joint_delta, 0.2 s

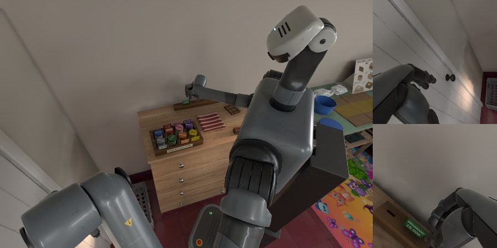R joints 2 37 -6 90 6 -62 54, 557 -495 105, 4 -3 -100, 76 -65 5, 14, tips 17 32 124, 25 62 124, 6 61 124, -13 40 67. L joints -11 60 49 133 76 -101 17, 398 457 457, 0 0 -100, -100 0 0, 96, tips 17 13 122, 29 -106 123, 6 -107 125, -18 -107 121. Torso joints 927. Base. Camera 116 473 920, 30 -63 -72, -89 -45 2

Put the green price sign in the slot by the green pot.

R501495498491490505507500t500500500i500499501m500500501r500500500 B500500500
